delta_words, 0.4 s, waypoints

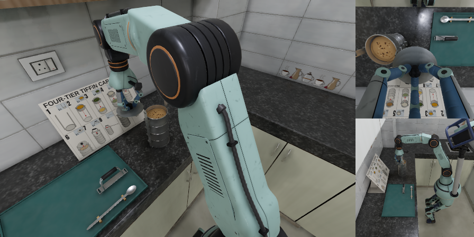R -188 368 494, 1 100 0, -95 0 -31, 19, tips 0 -17 145, 15 9 145, -16 9 146. Base. Camera 656, 0 66 75, 100 0 0

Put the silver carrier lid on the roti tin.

R right 1 away 2 tipaway 0 close 14t500519489i477485485m524486483 B501447500
